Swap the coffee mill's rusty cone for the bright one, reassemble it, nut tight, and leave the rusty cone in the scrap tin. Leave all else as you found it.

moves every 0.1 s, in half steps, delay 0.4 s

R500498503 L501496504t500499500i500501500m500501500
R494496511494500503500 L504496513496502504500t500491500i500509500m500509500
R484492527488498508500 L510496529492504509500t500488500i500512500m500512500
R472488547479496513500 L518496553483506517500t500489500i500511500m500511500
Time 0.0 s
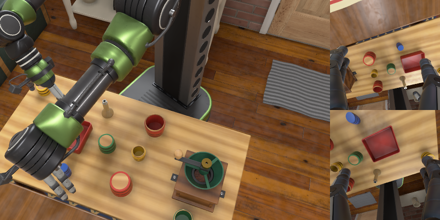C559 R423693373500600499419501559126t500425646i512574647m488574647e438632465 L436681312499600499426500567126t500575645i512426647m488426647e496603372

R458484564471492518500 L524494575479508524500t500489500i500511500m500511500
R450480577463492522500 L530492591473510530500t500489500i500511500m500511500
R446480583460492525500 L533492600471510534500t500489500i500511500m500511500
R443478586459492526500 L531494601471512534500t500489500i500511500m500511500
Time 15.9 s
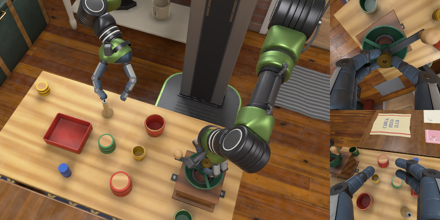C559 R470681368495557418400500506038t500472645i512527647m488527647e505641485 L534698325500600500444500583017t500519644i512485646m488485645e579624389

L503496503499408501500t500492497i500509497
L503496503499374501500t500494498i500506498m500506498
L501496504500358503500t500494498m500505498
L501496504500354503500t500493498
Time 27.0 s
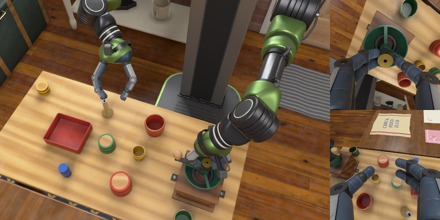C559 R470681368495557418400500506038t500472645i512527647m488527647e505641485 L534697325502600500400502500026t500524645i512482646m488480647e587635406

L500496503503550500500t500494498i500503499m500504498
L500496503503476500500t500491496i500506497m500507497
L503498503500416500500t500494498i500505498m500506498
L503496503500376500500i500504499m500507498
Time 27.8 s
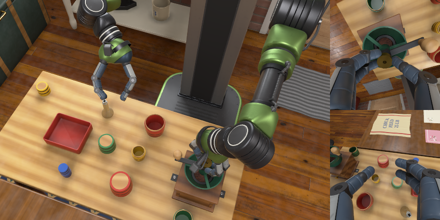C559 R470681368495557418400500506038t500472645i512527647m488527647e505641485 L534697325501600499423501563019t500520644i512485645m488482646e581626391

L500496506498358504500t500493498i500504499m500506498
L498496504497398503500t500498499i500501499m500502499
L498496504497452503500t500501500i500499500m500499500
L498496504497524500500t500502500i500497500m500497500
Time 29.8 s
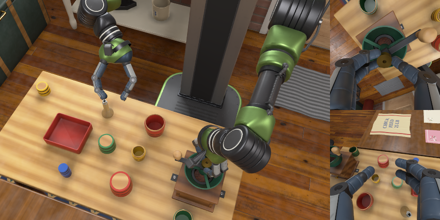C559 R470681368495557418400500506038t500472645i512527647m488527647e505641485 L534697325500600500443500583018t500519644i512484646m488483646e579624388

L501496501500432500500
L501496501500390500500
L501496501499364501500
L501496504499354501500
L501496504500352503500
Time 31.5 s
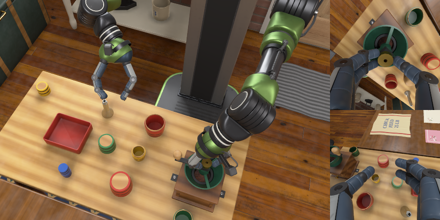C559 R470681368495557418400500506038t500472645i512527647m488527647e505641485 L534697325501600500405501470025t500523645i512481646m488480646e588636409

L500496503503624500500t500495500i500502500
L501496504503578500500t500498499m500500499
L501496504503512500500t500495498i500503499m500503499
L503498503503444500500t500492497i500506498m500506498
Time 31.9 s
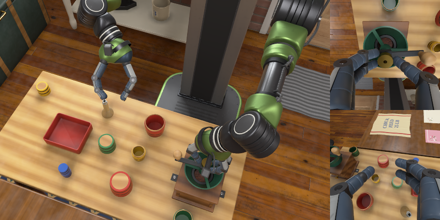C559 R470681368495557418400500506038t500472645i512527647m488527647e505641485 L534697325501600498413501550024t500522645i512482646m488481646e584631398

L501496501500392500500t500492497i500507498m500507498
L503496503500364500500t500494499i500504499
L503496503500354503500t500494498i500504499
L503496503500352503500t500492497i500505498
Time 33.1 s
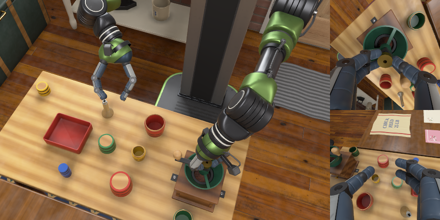C559 R470681368495557418400500506038t500472645i512527647m488527647e505641485 L534697325501600502413502451018t500520645i512485646m488484646e588637410

L499498499500644503500i500499500
L497496500500648503500
L499496501500648503500
L499496501501650501500t500496499i500503500m500502500
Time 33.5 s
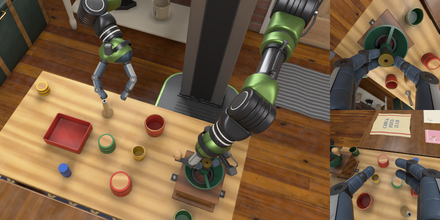C559 R470681368495557418400500506038t500472645i512527647m488527647e505641485 L534697325501600500404501471025t500524645i512482646m488481646e588636410

L500496503503624500500t500496501i500502501m500503501
L500496503503580500500t500499501
L501496504503512500500t500498499i500501499m500500499
L503498503500444500500t500494497i500504498m500503498
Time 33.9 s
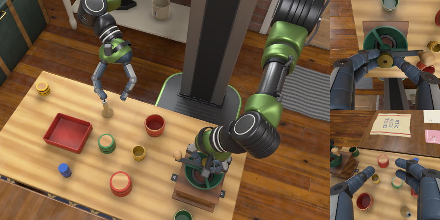C559 R470681368495557418400500506038t500472645i512527647m488527647e505641485 L534697325500600499413501550025t500524645i512482646m488481646e584631397

L503498503500392500500t500496498i500503498m500502498
L503496503500364500500t500496498
L503496503501354501500t500495498i500503499m500503499
L501496504500352503500t500494498i500504499
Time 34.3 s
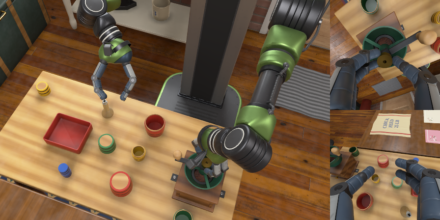C559 R470681368495557418400500506038t500472645i512527647m488527647e505641485 L534697325500600500438500579021t500521645i512483646m488482646e579624389

L501496504500350503500t500493498m500504500
L501496504497350503500t500492497i500505498m500504499
L500494503497376503500t500496499i500502499m500502499
L498494504496420504500t500501500i500499500m500499500
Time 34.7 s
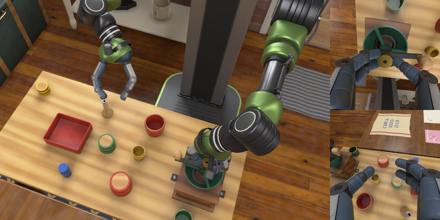C559 R470681368495557418400500506038t500472645i512527647m488527647e505641485 L534697325501600500402501519019t500521644i512484646m488483645e585631399

L500496503497486503500t500502500i500498500m500498500
L500496503499556501500i500498500m500498500
L501498501499606499500
L500500500500634500500
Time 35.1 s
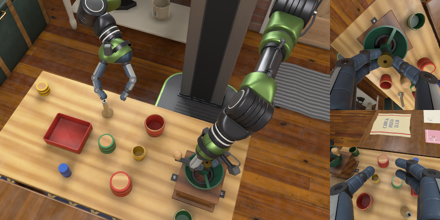C559 R470681368495557418400500506038t500472645i512527647m488527647e505641485 L534697325501600501413502451019t500521644i512485646m488484645e588637411

L499498499499644501500
L497498500500648503500
L500496500500650503500t500501501i500499501m500498501
L499496501501650501500t500497500i500502500m500501500
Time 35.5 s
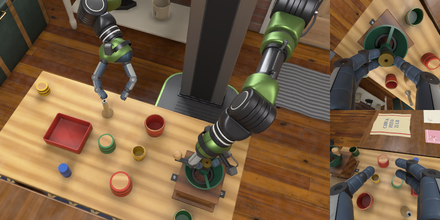C559 R470681368495557418400500506038t500472645i512527647m488527647e505641485 L534696325501600500404501470024t500523645i512483646m488482645e588636410

L500496503503624500500t500499501i500501501m500501501
L498496504503578500500t500501500i500499500m500499500
L500496503t500497499i500502499m500501500
Lt500492498i500507498m500505499
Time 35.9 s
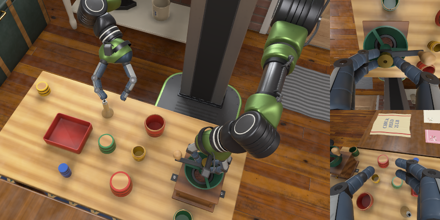C559 R470681368495557418400500506038t500472645i512527647m488527647e505641485 L534697325500600499413501550025t500524645i512482646m488481646e584631398

Lt500490497i500509498m500508498
Lt500491497
Li500507498m500507498
hold
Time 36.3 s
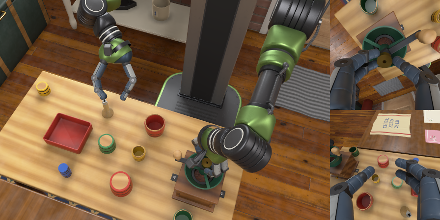C559 R470681368495557418400500506038t500472645i512527647m488527647e505641485 L534696325500600500443500582022t500522645i512483646m488482646e579624389

L503498503500494500500
L503498503500454500500
L503498503500410500500
L503498503500374500500
L503496503500358503500
L503496503500352503500
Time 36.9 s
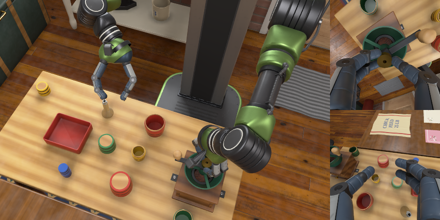C559 R470681368495557418400500506038t500472645i512527647m488527647e505641485 L534696325500600500443500582018t500519644i512485646m488483646e579624388

L501496504500350503500
L501496504500350503500
L498496504497358503500t500493498i500505498m500504498
L498498504496398504500t500498500i500502500m500501500
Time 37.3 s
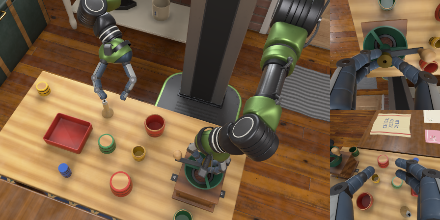C559 R470681368495557418400500506038t500472645i512527647m488527647e505641485 L534696325501600500408501538018t500520644i512485646m488484646e584631397

L498498504496452504500t500501500i500499500m500499500
L501498504499524501500t500502500i500498500m500498500
L501500504500584500500t500502500i500497500m500497500
L501500501499624499500i500498500m500498500
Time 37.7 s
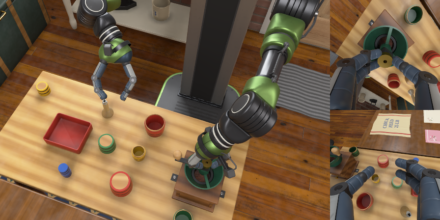C559 R470681368495557418400500506038t500472645i512527647m488527647e505641485 L534696325501600501409502458018t500520644i512486646m488484646e588636409

L499500499499640501500
L499498499500646503500
L500496500501648501500t500501500i500501500m500502500
L499496501501650501500t500498500i500502500m500501500
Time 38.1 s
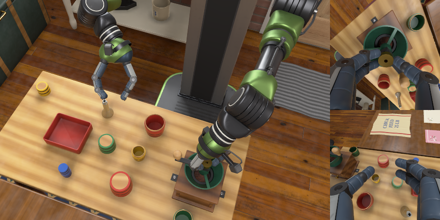C559 R470681368495557418400500506038t500472645i512527647m488527647e505641485 L534696325501600500411501454023t500523645i512483646m488482646e588637411

L499496501501642501500t500494499i500505499m500504499
L498496504503602500500t500496500i500501500m500501500
L500496503503550500500t500499500i500502500m500501500
L501496504501476499500t500496498i500505498m500503499
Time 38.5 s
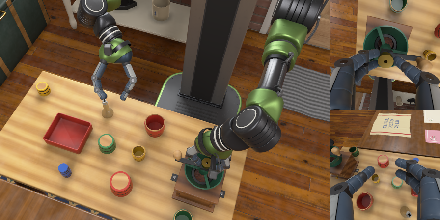C559 R470681368495557418400500506038t500472645i512527647m488527647e505641485 L534697325501600499405501531025t500524645i512482646m488482646e585632399

L503496503500416500500t500492497i500509497m500507498
L503496503500376500500
L503496503500358503500t500492498i500508497m500507498
L501496504500352503500
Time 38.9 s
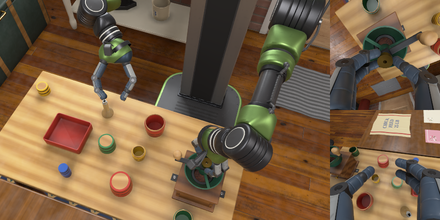C559 R470681368495557418400500506038t500472645i512527647m488527647e505641485 L534697325500600500441500580021t500521645i512483647m488483646e580625389

L501496504500350503500
L500496503500350503500t500491497
L500496503497358503500t500493498i500506498m500504499
L498494504496398504500t500498500i500502500m500501500
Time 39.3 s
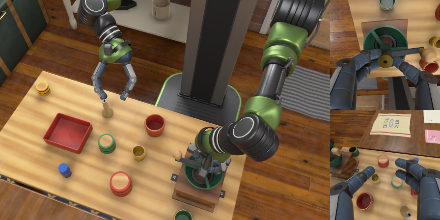C559 R470681368495557418400500506038t500472645i512527647m488527647e505641485 L534697325501600500408501538018t500521644i512485646m488485646e584631397

L497494503496450504500t500501500i500499500m500499500
L500496503499522501500t500502500i500498500m500498500
L501498501499582499500t500502500i500498500m500498500
L500498500499624499500
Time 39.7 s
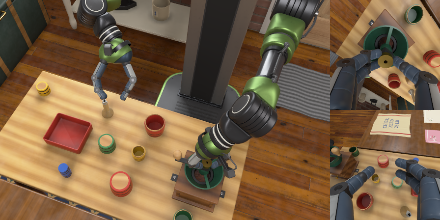C559 R470681368495557418400500506038t500472645i512527647m488527647e505641485 L534697325501600502409502458018t500521645i512486646m488486646e588636409

L499498499499642501500
L499498499500648503500
L500498500501648501500t500501500m500499500
L499496501501648501500t500497499i500503499m500501500
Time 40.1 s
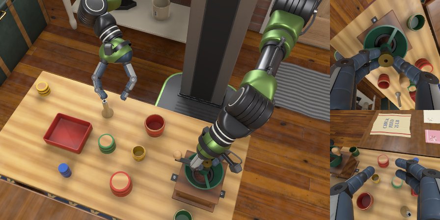C559 R470681368495557418400500506038t500472645i512527647m488527647e505641485 L535696325501600500412501453023t500524645i512483646m488484646e588637411

L499496501501642501500t500493498i500506498m500505499
L498496504503602500500t500498500i500501500m500501500
L500496503503550500500
L501496504503476500500t500496499i500504499m500502499
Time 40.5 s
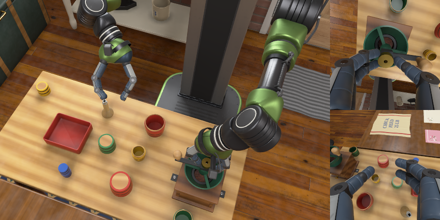C559 R470681368495557418400500506038t500472645i512527647m488527647e505641485 L534697325501600499402501521024t500524645i512483647m488483646e585632399

L503496503500416500500t500493498i500507498m500506498
L503498503500376500500t500495498i500505498m500504498
L501496504500358500500t500494498i500505498m500506498
L501496504500352503500t500493498
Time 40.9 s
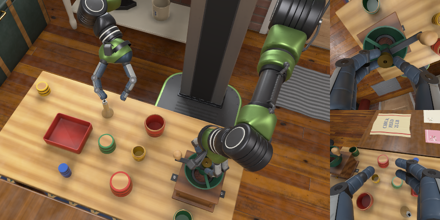C559 R470681368495557418400500506038t500472645i512527647m488527647e505641485 L534696325500600500441500580022t500523645i512483647m488483646e580625389

L501496504500350503500t500491497i500506498m500506498
L501496504498350504500m500507498
L500496503497358503500t500493498i500505499m500505499
L498496504496398504500t500498500i500501500m500501500
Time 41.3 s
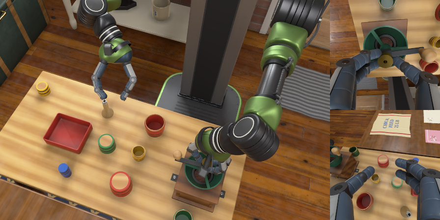C559 R470681368495557418400500506038t500472645i512527647m488527647e505641485 L534696325501600500408501538020t500522644i512485646m488484646e584631397

L497496503497450503500t500501500i500499500m500499500
L500496503499522501500t500502500i500497500m500498500
L501498501500582500500
L500498500500624500500
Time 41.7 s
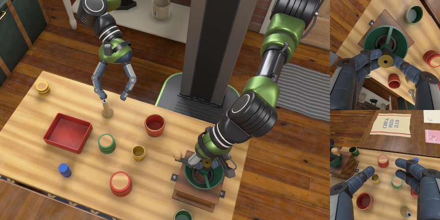C559 R470681368495557418400500506038t500472645i512527647m488527647e505641485 L534696325501600501409502458019t500522644i512486646m488485646e588636410

L499498499499642501500
L499498499500648503500i500499500m500498500
L500498500500648503500t500498501i500501501m500501501
L499496501501648501500t500497501
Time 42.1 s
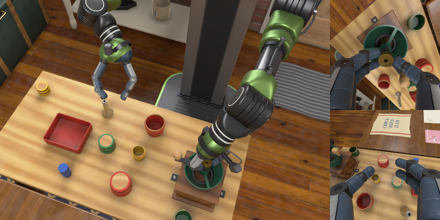C559 R470681368495557418400500506038t500472645i512527647m488527647e505641485 L534696325501600501411501454024t500524645i512483646m488483646e588637411

L500496503501642501500t500496500i500501500
L498496504503602500500t500495500
L500496503503558500500t500497499i500503499m500503499
Lt500494498i500506498m500507498
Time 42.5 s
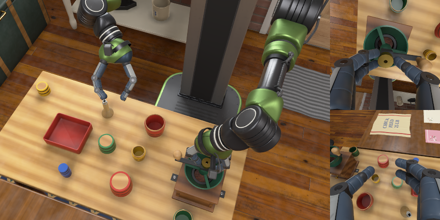C559 R470681368495557418400500506038t500472645i512527647m488527647e505641485 L534697325501600499405501531025t500524645i512482647m488482646e585632399

Lt500491496i500510497m500510496
Lm500510496
Lt500493498i500506498m500508497
hold
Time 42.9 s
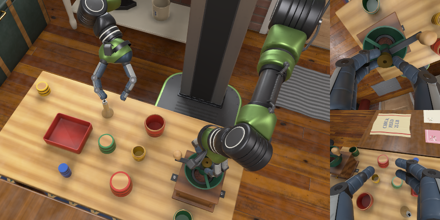C559 R470681368495557418400500506038t500472645i512527647m488527647e505641485 L534696325500600500441500581021t500521646i512483647m488482647e579625389

Lm500507498
hold
L501496504500492500500
L503496503500454500500
L503496503500410500500
L503496503500374500500
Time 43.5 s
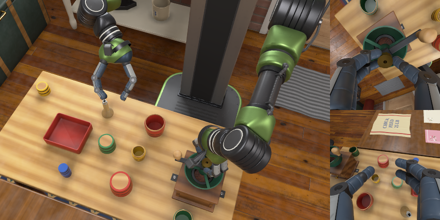C559 R470681368495557418400500506038t500472645i512527647m488527647e505641485 L534696325500600500444500583019t500521645i512485646m488484647e579624388

L501496504499358501500t500491497i500506498m500509497
L501496504500352503500t500490497
L501496504498350504500t500490496i500507498m500510496
L501496504498350504500
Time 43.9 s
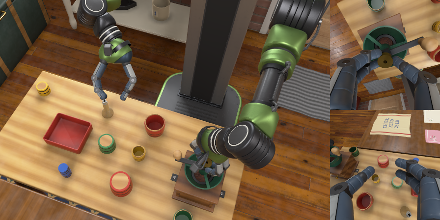C559 R470681368495557418400500506038t500472645i512527647m488527647e505641485 L534696325501600500423501564019t500521645i512486646m488484647e581626391

L500496503498358504500t500492498i500504499m500507498
L498494504497398503500t500497500i500501500m500502500
L498496504497450503500t500501500i500499500m500499500
L498496504499522501500t500502500i500497500m500498500
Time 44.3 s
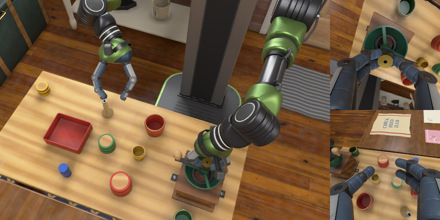C559 R470681368495557418400500506038t500472645i512527647m488527647e505641485 L534696325501600501400501498018t500521645i512486646m488484647e586634404

L500498503499582501500t500503500i500496500m500496500
L500498500499622499500m500496500
L500500500499640501500t500502500
L499498499499648501500t500500499i500496500m500496500
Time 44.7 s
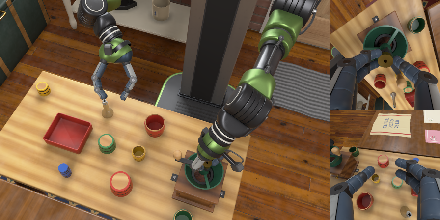C559 R470681368495557418400500506038t500472645i512527647m488527647e505641485 L534696325500600501420500440021t500523646i512485647m488483647e588637412

L500498500500650503500t500495500i500502500m500504500
L499496501501650501500
L499496501503642500500i500503500
L500494503503602500500t500499499i500501499m500502499
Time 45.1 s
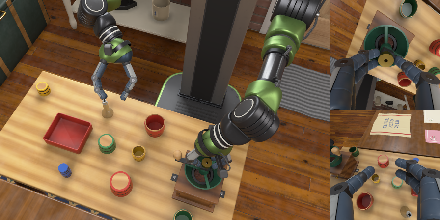C559 R470681368495557418400500506038t500472645i512527647m488527647e505641485 L534697325501600500400501500028t500525646i512482647m488480647e587635406

L500496503503550500500t500495498i500504498m500503498
L500496503503476500500t500491496i500507497m500507497
L503498503500416500500t500493497i500505498m500506497
L503496503500376500500t500495498i500505499m500506498
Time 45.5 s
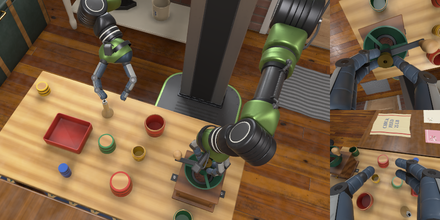C559 R470681368495557418400500506038t500472645i512527647m488527647e505641485 L534697325500600499431501573021t500522646i512483647m488483647e582627393

L503496503501358501500t500495499
L501496504500352503500t500493498m500506498
L501496504500350503500t500492497i500505498m500506498
L500496503499350501500t500490497i500505498m500507498
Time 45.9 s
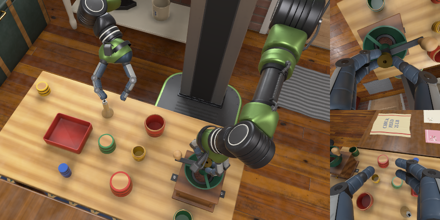C559 R470681368495557418400500506038t500472645i512527647m488527647e505641485 L534697325501600500423501563019t500520644i512485645m488483646e581627391

L500496503497358503500t500493498i500504499m500505499
L500494503496398504500t500498500i500501500m500501500
L500494503496450504500t500501500i500499500m500499500
L500496503499524501500t500502500i500498500m500497500
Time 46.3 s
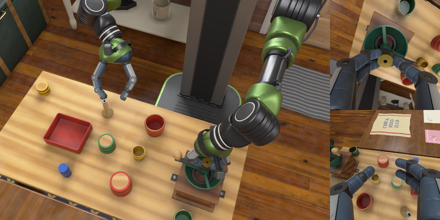C559 R470681368495557418400500506038t500472645i512527647m488527647e505641485 L534696325501600501401501487018t500520645i512486646m488485646e586634404

L501498501499584499500t500502500i500497500
L500500500499624499500i500498500
L500500500499640501500t500501500
L500498500500646503500m500499500
